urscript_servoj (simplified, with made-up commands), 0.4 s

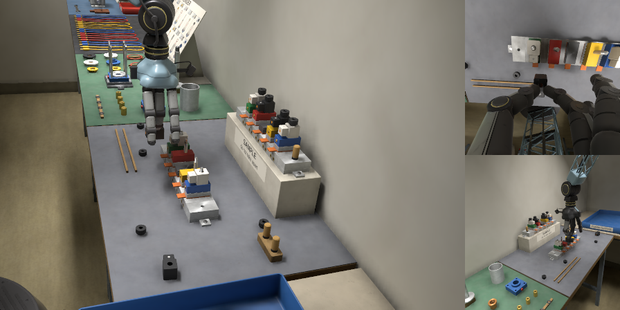R joints 10 29 -19 118 16 35 72, 568 -243 154, 0 0 -100, -38 -93 0, 5, tips 0 -17 176, 30 98 175, 0 11 179, -30 98 175. Torso joints 529. Camera -73 -1199 681, 62 63 -47, 74 -66 9
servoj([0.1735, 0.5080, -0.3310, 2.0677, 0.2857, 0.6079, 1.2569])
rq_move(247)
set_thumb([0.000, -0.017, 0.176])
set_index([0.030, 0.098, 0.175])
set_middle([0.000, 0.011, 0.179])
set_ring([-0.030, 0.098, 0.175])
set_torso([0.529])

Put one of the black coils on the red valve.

servoj([0.2202, 0.5718, -0.3427, 1.8910, 0.2832, 0.7165, 1.2409])
rq_move(255)
set_thumb([0.000, -0.001, 0.169])
set_index([0.030, 0.099, 0.175])
set_middle([0.000, -0.011, 0.167])
set_ring([-0.030, 0.099, 0.175])
